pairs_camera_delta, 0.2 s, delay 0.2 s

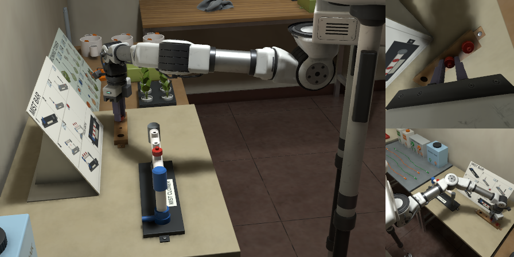R -245 -43 1799, 2 89 45, 35 -43 83, 24. Base. Camera 803, -3 -89 -45

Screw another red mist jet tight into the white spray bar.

position x=+20 y=-14 z=-73 rotation rx=-0.8 ry=-21.3 rz=-11.0 grip=-3 | base forward=+0 left=+0 turn_left=+0.0
